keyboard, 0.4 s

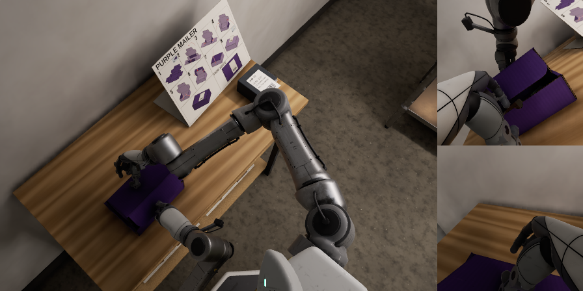R -288 1196 435, -28 81 -51, -75 14 64, 21, tips 15 25 122, 17 77 124, 7 47 80, -10 44 71. L -143 1213 322, -32 91 26, 70 41 -58, 21, tips 15 -25 122, 17 -76 123, 7 -47 80, -11 -43 71. Base. Camera 1303, 2 90 43, 100 -2 0

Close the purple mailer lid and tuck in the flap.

R> z2 L> a24 f9 w19 i6 j8
